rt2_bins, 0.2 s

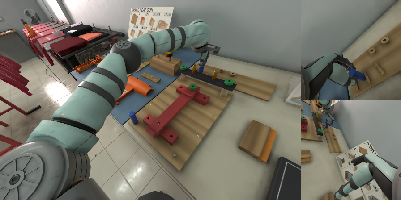R 540 -273 1085, 0 0 -100, 94 34 0, 81, tips 13 -10 103, 18 89 104, 3 90 105. L 764 184 910, 0 0 -100, -100 0 0, 18, tips 13 -23 105, 20 -54 105, 6 -52 105. Base. Head 36 35. Camera 202 51 1252, 49 49 -72, 57 -81 -16

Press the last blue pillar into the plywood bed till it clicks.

0 128 128 128 128 128 128 0 128 128 128 128 128 128 128 128 128 128 128 128 128 128 128 255 130 117 124 127 133 126 127 133 126 128 128 128 128 128
